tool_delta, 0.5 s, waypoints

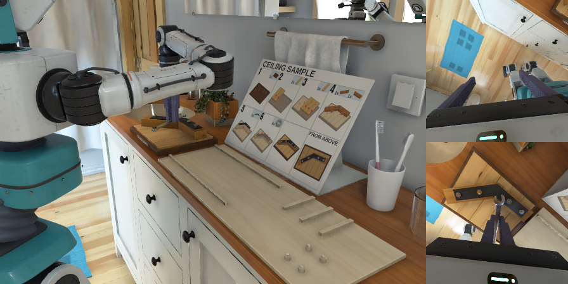R -137 351 1142, 0 100 0, 86 0 -51, 13. L -649 216 1183, 1 100 0, 90 -1 -43, 128. Base. Camera 439, 0 36 93, 100 1 0

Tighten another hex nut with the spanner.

R498545500499500467487 L500500500 B500500500
